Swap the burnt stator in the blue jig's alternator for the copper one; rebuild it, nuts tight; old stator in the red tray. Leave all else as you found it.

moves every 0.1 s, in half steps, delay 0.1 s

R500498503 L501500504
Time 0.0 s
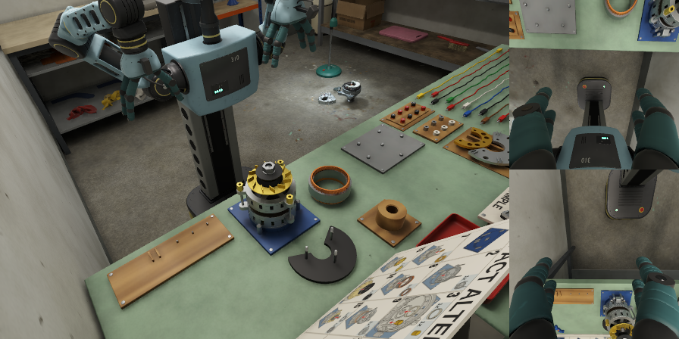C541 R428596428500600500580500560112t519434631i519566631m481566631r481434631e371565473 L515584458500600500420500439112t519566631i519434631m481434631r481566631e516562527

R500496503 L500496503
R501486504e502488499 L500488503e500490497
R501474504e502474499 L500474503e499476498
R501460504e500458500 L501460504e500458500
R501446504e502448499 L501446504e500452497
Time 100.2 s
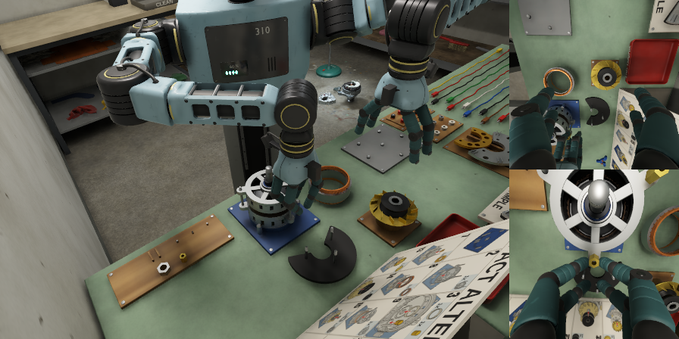C541 R511623362500600500577500564011t519486631i519513631m481511631r481489631e437566383 L558598377500600500559500419110t519563631i519437631m481437631r481563632e606546437

Rt500529483i500463474m500464473r500536474
Rt500537473i500455457m500459458r500541459
Rt500536473i500454455m500460458r500540459
R500498503500498500500i500454454r500540459
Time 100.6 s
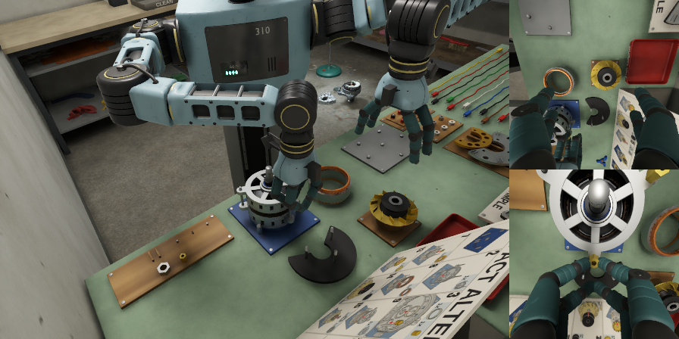C541 R511623362500600500577500564005t519489630i519511630m481504628r481495628e437566382 L558598377500600500559500419110t519563631i519437631m481437631r481563632e606546437

hold
R500498503500496500500
R500498503500496500500
R500496503500494500500
R501496504500486500500
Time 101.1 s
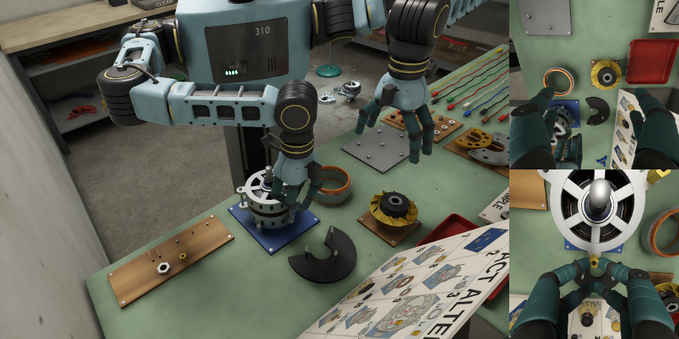C541 R511623362500600500575500566005t519489630i519511630m481504628r481495628e437566383 L558598377500600500559500419110t519563631i519437631m481437631r481563632e606546437

R502498506500476500500
R503498508500458500500
R504498512500436500500t499535475i500454455m500461460r500539460
R505496516500408500500t499533477i500455458m500462463r500538463
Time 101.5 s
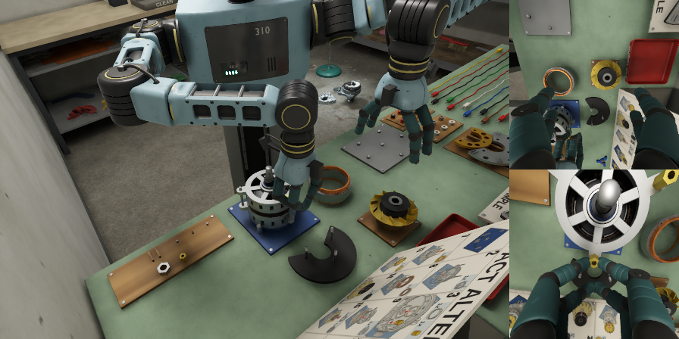C541 R511623363500600500565500576006t519489630i519511630m481504628r481495628e437566383 L558598377500600500559500419110t519563631i519437631m481437631r481563632e606546437

R506496521500384500500t499532478i500456460m500463465r500537465
R503498523500368500500t500532479i500457461m500463466r500537466
R499498526500360500500t500531479i500457462m500464467r500536467
R494498525500358500500t500531480i500458463m500464468r500536468
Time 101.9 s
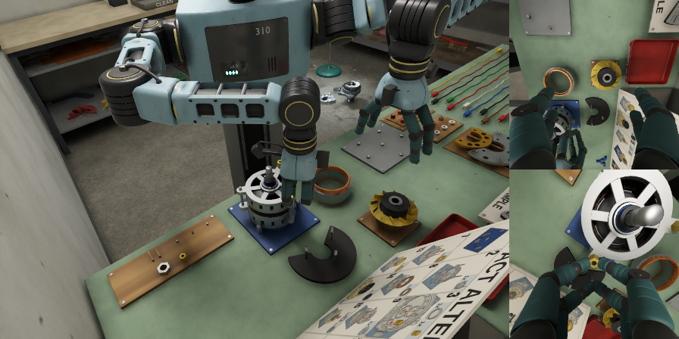C541 R513623366500600500508500600006t519489630i519511630m481504628r481495628e438567383 L558598377500600500559500419110t519563631i519437631m481437631r481563632e606546437

R491496522500364500500t500524486i500465475m500471478r500529478
R491496514500404500500t500509496i500486494m500489494r500511494
R493498508499450498500t500499500i500501500m500501500r500499500
R497498502499486498500t500497500i500503500m500503500r500497500
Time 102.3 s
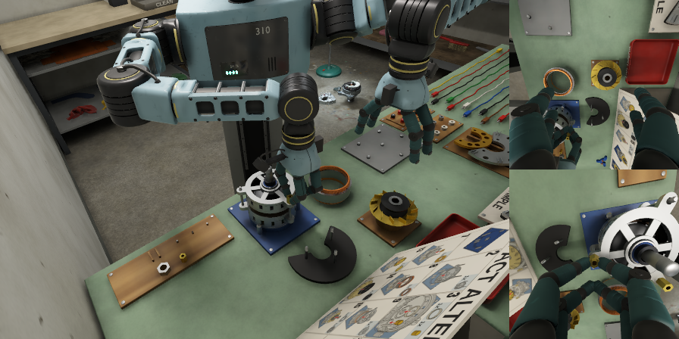C541 R512623369500600500445500584008t519489630i519512631m481505628r481494628e436567382 L558598377500600500559500419110t519563631i519437631m481437631r481563632e606546437

R499498498500510500500t500495500i500504500m500504500r500496500
R501498494500542500500t500491500i500507499m500510501r500490501
R503498490500576500500t500496501i500504500m500508502r500493502
R503500488500602500500i500502500m500507502r500494502
